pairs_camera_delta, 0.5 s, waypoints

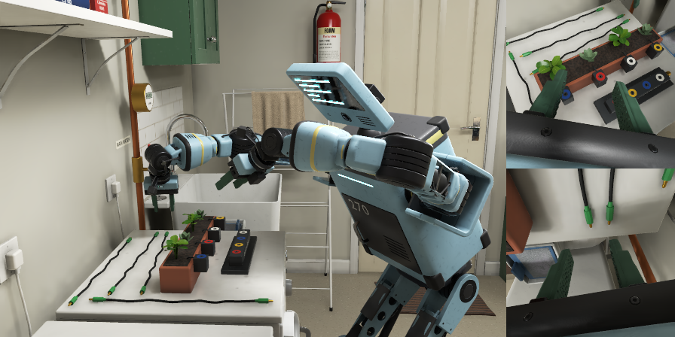R -310 137 1653, 0 84 55, -100 4 -7, 45. L -64 42 1263, -62 50 60, 68 -4 73, 55. Base. Camera 1447, -2 -98 -22

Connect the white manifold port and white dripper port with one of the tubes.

R: position x=-4 y=+37 z=+10 rotation rx=+0.6 ry=+1.8 rz=+0.9 | L: position x=-18 y=-29 z=-11 rotation rx=+5.9 ry=-6.8 rz=-2.0
